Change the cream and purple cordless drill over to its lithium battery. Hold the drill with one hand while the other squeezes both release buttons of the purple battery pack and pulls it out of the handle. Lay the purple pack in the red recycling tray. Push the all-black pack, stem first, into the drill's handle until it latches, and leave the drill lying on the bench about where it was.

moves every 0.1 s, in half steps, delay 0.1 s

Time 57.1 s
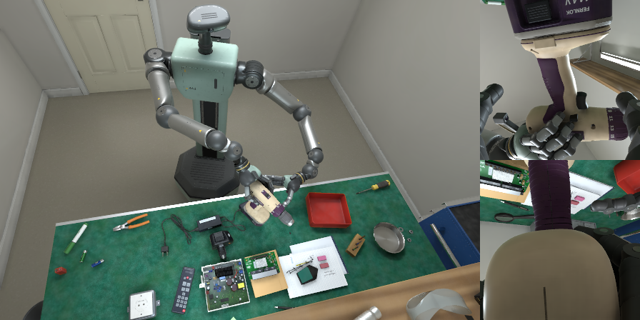C556 R541746371557565449571492570042t500466644i523521646m500525647r477531646e438716448 L556772388418501442558495418108t500564645i523397629m500438647r477398629e606760508

R440472500508514486500 L420446546520490527500t500493500m500504500e458564548
R439474502508514486500 L422446547522490528500t500497501i500501501m500507501e455558545
R439474502508514486500 L420446546522490528500t500483502i500504504m500537498r500503503e453554540
R438472500508514484500 L418446546522490528500t500503499i500500501m500501499r500500499e451550533
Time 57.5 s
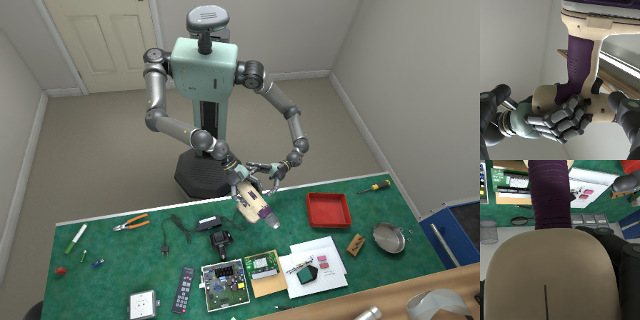C556 R528743369557563447577481561042t500466644i523521646m500525647r477531646e426721446 L539760396424495435563520425087t500557647i523398630m500452648r477398630e596773520

R438474500510512485500e456512498 L420446546522490526500t500502499m500492499
R438474500510512485500e460512499 L420446546520490525500t500499498m500489499
R442472501508512486500e459514501 L421448544520490527500t500499499i500499499m500495500r500498498
R444474502508512486500e461512502 L423452545519490529500t500501499m500496500r500498498
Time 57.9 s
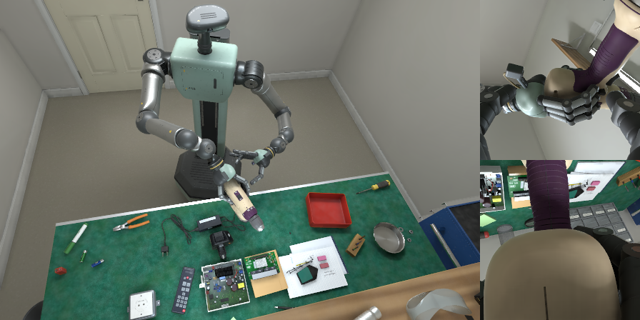C556 R515740368558562447580469551042t500466644i523520646m500525647r477531646e417724446 L522749405431492428562545436089t500555645i523399630m500448647r477401633e585782526

R447476505508512486500e460514504 L429462545519492529500
R453478510506510485500e464518505 L439478541514494529500i500498498
R462482515505508487500e466518506 L445496537511496532500t500501500r500498498
R471486519502504488500e472520506 L454512531506500534500
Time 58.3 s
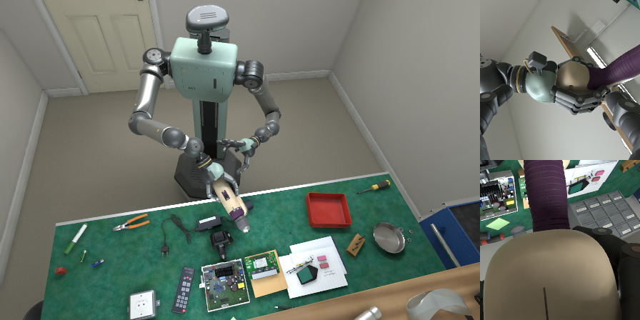C556 R506739368559560446581460543041t500466644i523519646m500524647r477530646e409728447 L509744413438486423552566446095t500557645i523399631m500444647r477403634e571790533

R476488523500502489500e471524508 L461524530503500536500
R476490523500502489500e470526510 L463528531503500536500
R478486524500502489500i500476489m500472488e475524510 L463528531503502536500
R478486524501504487500e477524510 L463530531503502536500
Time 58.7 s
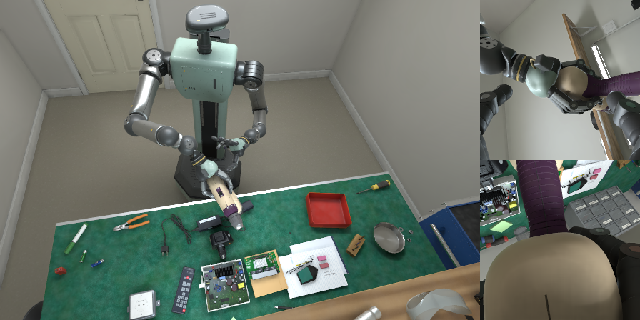C556 R501739372561557445579455541040t500466644i523517645m500523647r477530646e403733449 L501749418444472422532579448096t500558645i523399631m500444647r477404635e553793546

R480490524500504489500e474524511 L465530529503500536500
R480488524500502489500e474522511 L470530529503500536500
R479486526500500489500e474520511 L472532528502500535500
R484484530500498489500e476520512 L485534527500502534500
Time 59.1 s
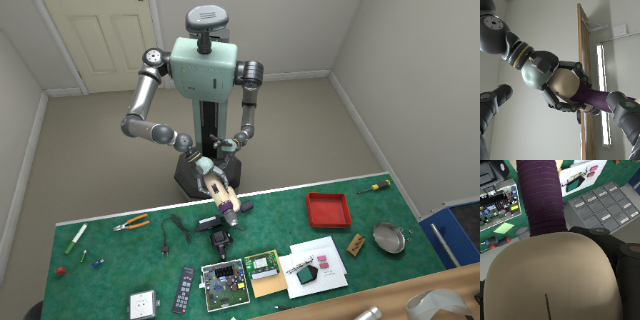C556 R497740376563554444577450539040t500466644i523517645m500523647r477530647e398738452 L494756424453460421509586450096t500558645i523399631m500444647r477404635e538791557

R488484536500494489500e478520513 L499538525499504536500
R492484542499490491500e478518513 L517544524495504535500
R495480545499488491500e481512510 L530546522493502534500
R498480549499488491500e481512510 L537548521493502536500
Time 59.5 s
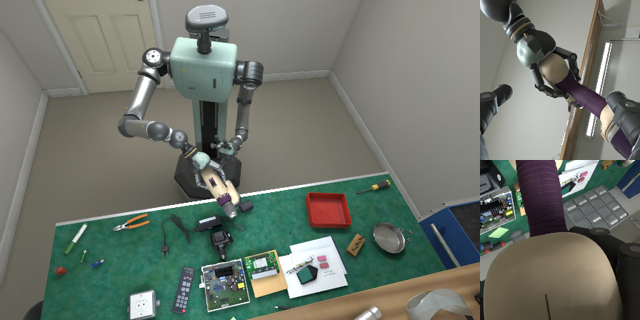C556 R496739384569552449573447544040t500466644i523517645m500523647r477530647e394741454 L497766428464446423485584448096t500558645i523399631m500444647r477404635e533789561

R498480551498488493500 L538548519493504536500
R496478550498486493500 L538548519493504536500
R497478548499486491500 L538548519493502536500
R497480548499488491500 L538546519493502536500
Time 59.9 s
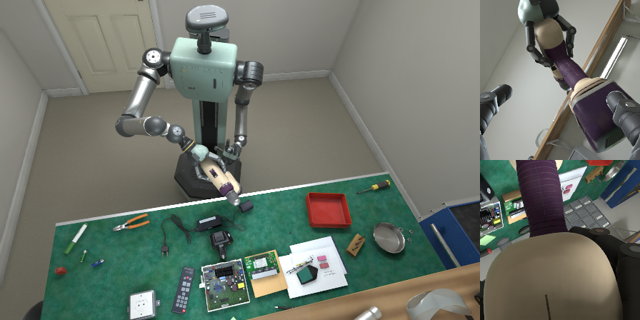C556 R496737394575550456567446551040t500466644i523517645m500523647r477530647e390743456 L506777432479435427462574444096t500558645i523399631m500444647r477404635e529790559

R497482548499488491500 L536546518491502535500
R496480544498488493500 L531540519493502529500
R498482538500490494500 L528534515494502526500
R498484527500492494500 L519524512497502520500e492504486
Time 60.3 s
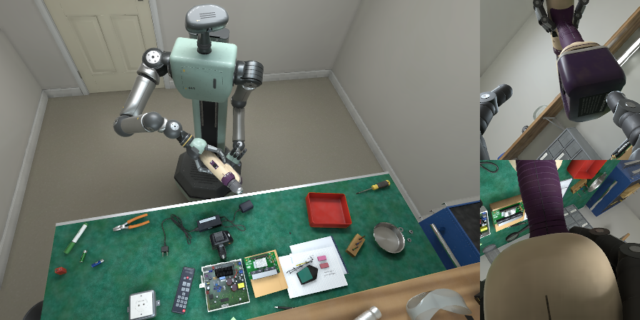C556 R496736403579548462561445557040t500466644i523517645m500523647r477530647e387745458 L514786435495428431445560442096t500558645i523399631m500444647r477404635e524791556

R499484519 L512514509498500512500
L507504505
R498486506500500494500 L501500503499500502500
hold
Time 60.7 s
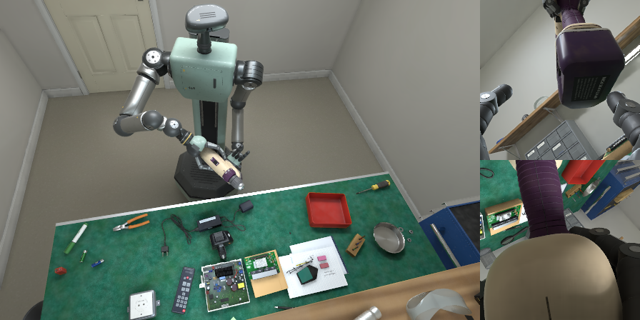C556 R496736405580548464559445558040t500466644i523517645m500523647r477530647e387745458 L515788436499427432442556441096t500558645i523399631m500444647r477404635e524791555

R499486504500500494500
R498484506499500491500 L500496504
R504482512500502489500 L503494508500502500500
R512480520501504487500 L508492514499504502500
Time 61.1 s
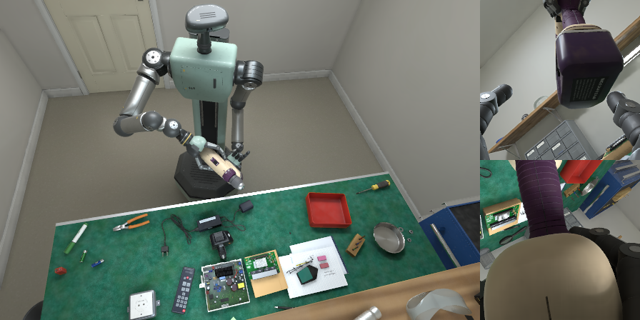C556 R497736405581546464558443558040t500466644i523517645m500523647r477530647e387747459 L516788436498427432441556442096t500558645i523399631m500444647r477404635e524791556

R523476528500506483500 L515490517499504502500e510496512
R529474535500508478500 L522486515500506504500e516496515
R530474533500510478500 L523478507500506504500
R523476528500508483500 L519472495499504504500
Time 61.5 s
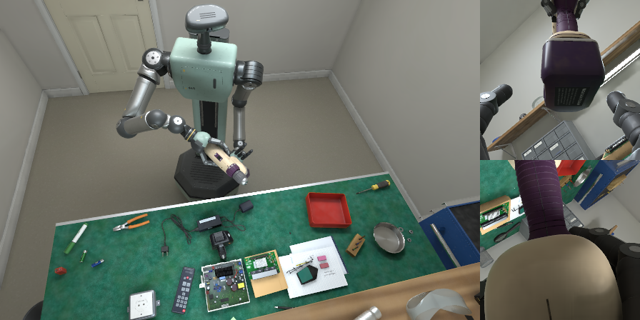C556 R503733411583538459556438555040t500466644i523517645m500523647r477530647e389752461 L520785438498427432437554444096t500558645i523399631m500444647r477404635e526790559

R511482517501504487500 L514468480499502502500
L506464468
R497486503 L500462468
R498486506 L497464473t500497500i500498498m500501500r500493494e498508482
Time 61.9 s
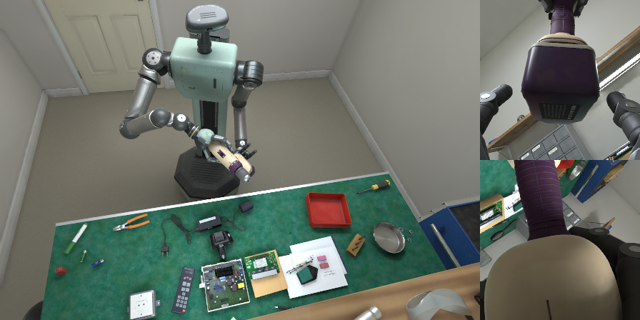C556 R504733412583536458555436554040t500466644i523517645m500523647r477530647e390754461 L522778432498427432436553445096t500558645i523399631m500444647r477404635e525791556

R499486508499500491500 L499472480t500494500m500504500e503506486
L499478487t500495500
L498486495m500504500
L498492499m500504500
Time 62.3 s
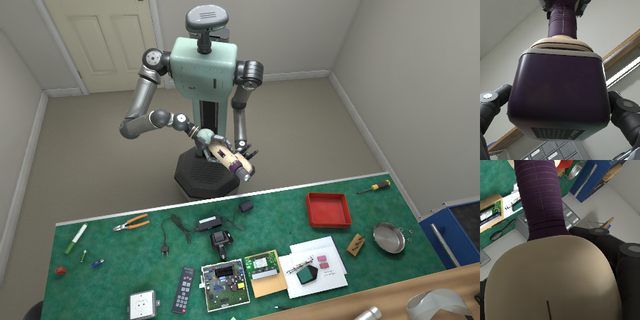C556 R505733413584535458554436554040t500466644i523517645m500523647r477530647e390755462 L522774428498427432436553445087t500553645i523400631m500448647r477399631e525792554

R497486503 Lt500498500m500504500
Lm500504500
Lt500497500m500504500
Lt500497500m500504500
Lt500496500m500504500
Lm500505500
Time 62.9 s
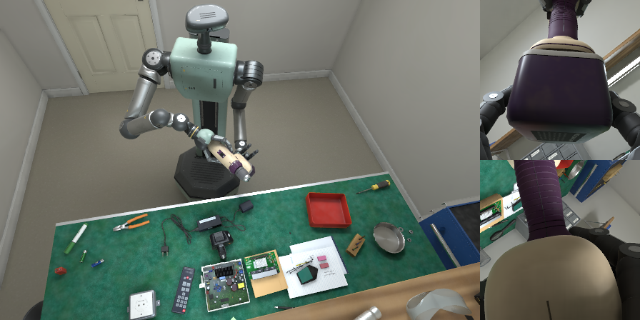C556 R504733413584535458554436554040t500465644i523516645m500523647r477530647e390755462 L522774428498427432436553445076t500549645i523400631m500455647r477399631e525792554

Lt500497500
Lt500497500m500499500
Lt500497500m500499500
Lt500491500i500498498m500516498r500499499
Lt500469495i500501500m500548486r500502501
Lt500451484i500504503m500568464r500505504
Lt500447478i500505504m500568456r500506505
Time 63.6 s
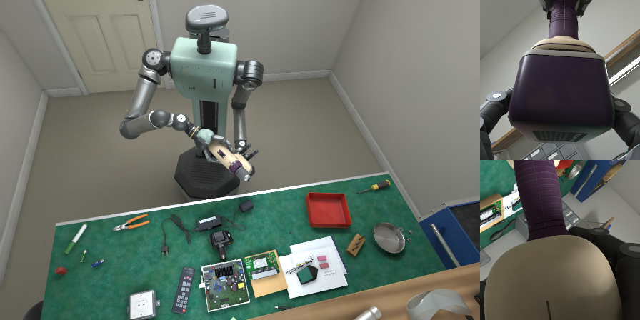C556 R504733413583535458554436554040t500465644i523516645m500523647r477530647e390755462 L522774428498427432436553445063t500544645i523402634m500462646r477402633e525792554

Lt500444474i500504503m500568453r500505504
Li500503502r500504503
Lt500447475i500502501m500569452
Lt500448476i500501500r500503502
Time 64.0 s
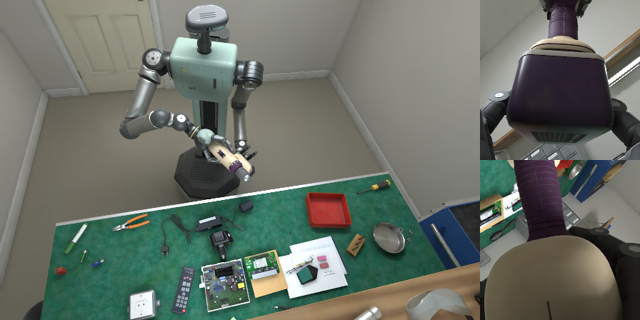C556 R505733413584535458554436554040t500465644i523516645m500523647r477529646e390755462 L522774427498427432436553445062t500540644i523411640m500460646r477409638e525792554

L500502504
L502504505
L507510509t500450477m500571451r500501500
L511516511
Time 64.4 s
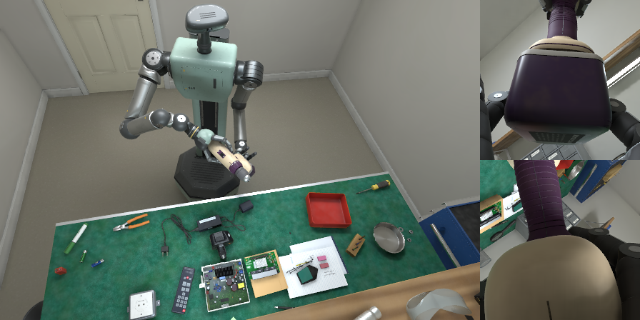C556 R505733413584535458554435554040t500465644i523516645m500523647r477529646e390755462 L522774428498427432436553444062t500540644i523416643m500460646r477411640e525792554

L508516512r500503501
R499492508 L505510508r500505503
L504504506r500507503
L503500503
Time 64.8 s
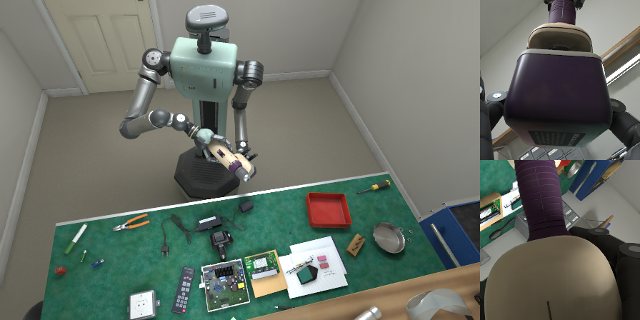C556 R504732413584534457554435554040t500465644i523516645m500523647r477529646e390755462 L525779429498427432436553445062t500539644i523416643m500459645r477415642e526792554

Lr500504502
Lr500503502
hold
hold
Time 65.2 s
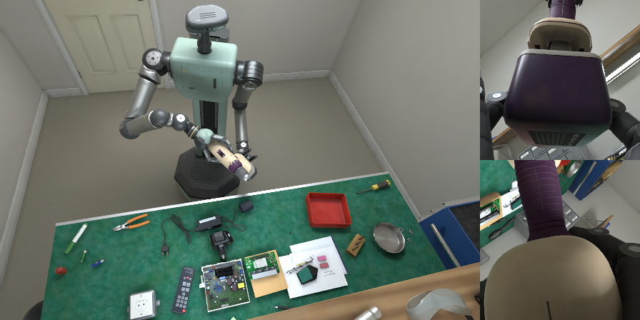C556 R504732412584534457554435554040t500465644i523516645m500523647r477529646e390755462 L525780430498427432436553445062t500539644i523416643m500459645r477421645e526792554

L500498504
L504504506
L512516509
L519524512
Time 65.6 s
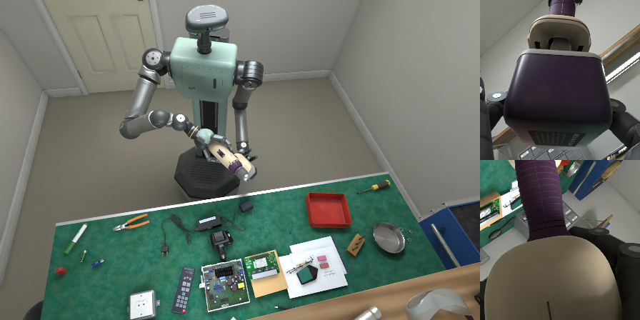C556 R504732413584533457553435554040t500466644i523516645m500523647r477529646e390755462 L526782430498427432436553445062t500539644i523416643m500459645r477422645e527792554

L529528513503500499500
L540526513504500500500
L554512506510502502500
L566494495516502502500
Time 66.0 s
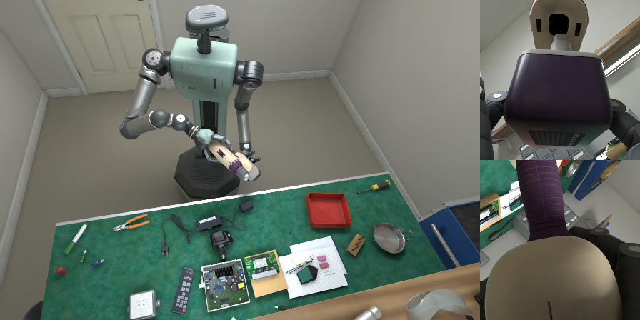C556 R505732413584533458553434553039t500466644i523517645m500523647r477529646e390755462 L534790433498429429435555447062t500539644i523416643m500460645r477422646e530792555

L579474485525502503500
L588462478528502504500
L590456477529500507500
L593456476532500506500
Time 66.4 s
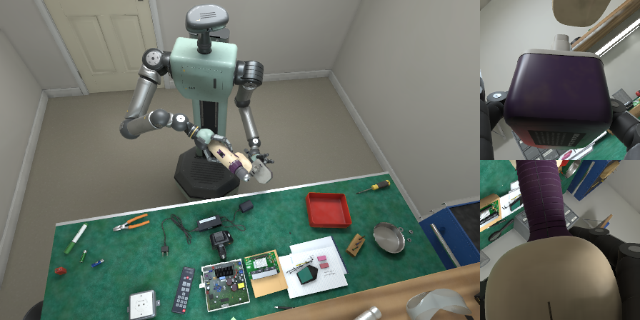C556 R505732413584533458553434553039t500466644i523517645m500523647r477529646e390755462 L552786428499445417432561460062t500539644i523416643m500460645r477422646e531790559

L596454475532502506500
L596454475532502506500
L596454475532500506500
L596454473531500508500
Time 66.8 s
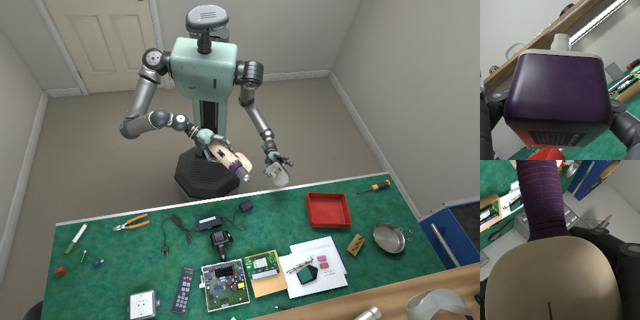C556 R505732413584533458553434553039t500466644i523517645m500523647r477529646e390755462 L574779422500468405428566478062t500539644i523416643m500460645r477422646e543790559

L593460469529504509500
L595466466528506511500
L592476461527506513500
L592480456527508515500
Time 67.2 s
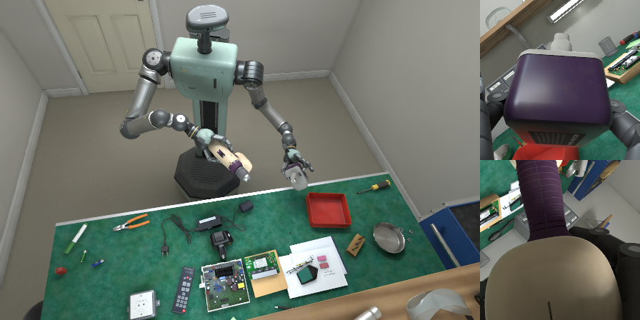C556 R505732413584533458553434553039t500466644i523517645m500523647r477529646e390755462 L596774414498491400422563496062t500539644i523416643m500460645r477422646e566787552

L593484452526508516500
L593484452526508516500
L587486457526508516500
L582486461525506518500
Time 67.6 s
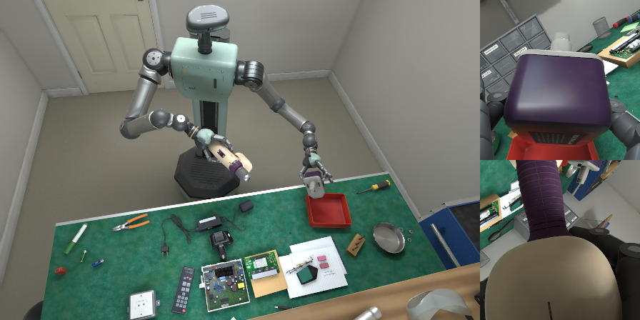C556 R505732413584533458553434553039t500466644i523517645m500523647r477529646e390755462 L616773403491511401415551513062t500539644i523416643m500459645r477422646e591776538

L563492469527502519500
L547494479527496519500
L530498490524490520500
L516502498524486520500
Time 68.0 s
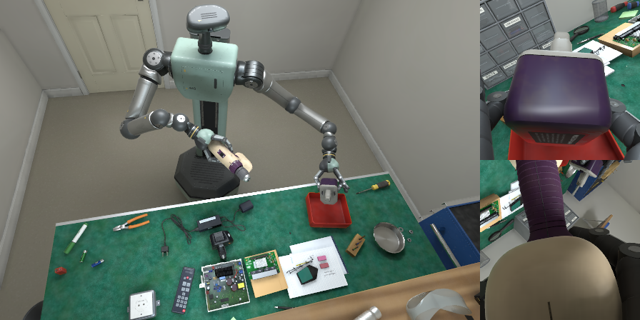C556 R505732413584533458553434553039t500466644i523517645m500523647r477529646e390755462 L630774396487529405408533522062t500539644i523416643m500459645r477422646e603765528

L509506499526486521500
L506504500524486520500
L508506501523486519500
L508512501523486519500
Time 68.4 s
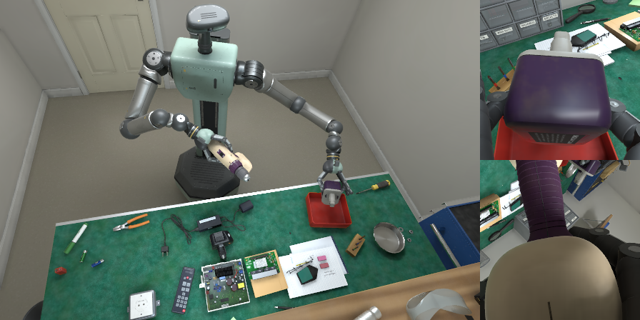C556 R505732413584533458553434553039t500466644i523517645m500523647r477529646e390756462 L632777395491545411402513516062t500539644i523416643m500459645r477422646e607760523

L506522502520488516500
L505532504513492509500
L500546504507496505500
L500554504503498503500
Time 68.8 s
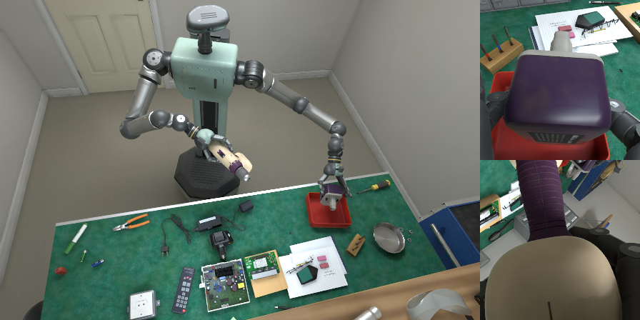C556 R505732413584533458553434553039t500466644i523517645m500523647r477529646e390755462 L634785395492555417400501510062t500539644i523416643m500459645r477422646e608758520

L499552504e494510500
L499542504
L498530506
L498516506
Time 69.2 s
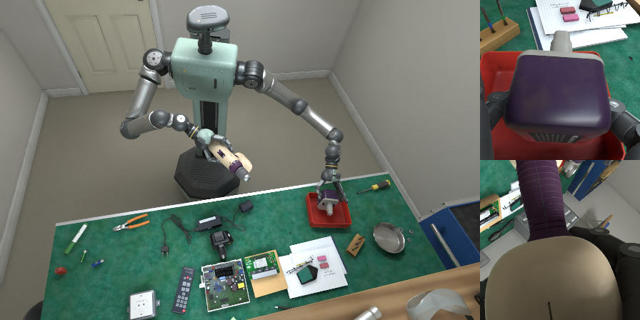C556 R505732413584533458553434553039t500466644i523517645m500523647r477529646e390756462 L634798395492556418400499510062t500539644i523416643m500459645r477422646e606761520

L498506506
L496498505
L496494505
hold
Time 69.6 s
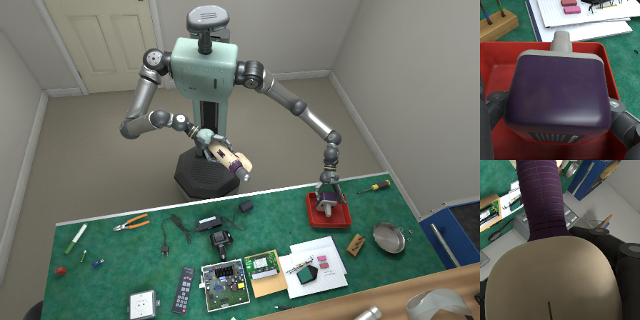C556 R505732413584533458553434553039t500466644i523517645m500523647r477529646e390756462 L634801395492556418400499510062t500539644i523416643m500459645r477422646e606762520

hold
hold
L498492506
L498494506
L499496504
